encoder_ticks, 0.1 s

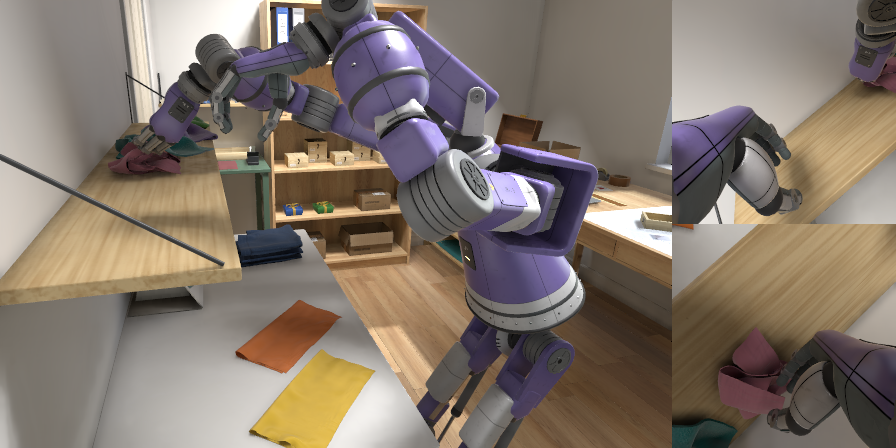R joints 135 13 -84 51 63 -85 -62, 700 -161 1291, 54 -74 -39, 39 64 -66, 29, tips 15 25 125, 21 69 126, 4 69 126, -13 70 122. L joints 124 36 -45 96 64 -103 37, 541 151 1353, 26 -4 -96, -95 16 -26, 38, tips 15 -20 124, 21 -73 125, 4 -73 125, -13 -74 122. Torso joints 455. Base. Camera 604 884 1460, -26 -91 -33, -96 27 2
3580,2196,1092,2630,2768,1079,1345,29,15,25,125,21,69,126,4,69,126,-13,70,122,3460,2456,1531,3138,2776,878,2472,38,15,-20,124,21,-73,125,4,-73,125,-13,-74,122,455,0,0,2048

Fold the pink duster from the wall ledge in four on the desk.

3574,2202,1093,2622,2766,1089,1334,30,15,24,125,21,69,126,4,69,126,-13,70,122,3460,2456,1531,3138,2776,878,2472,38,15,-20,124,21,-73,125,4,-74,125,-13,-74,122,455,0,0,2048
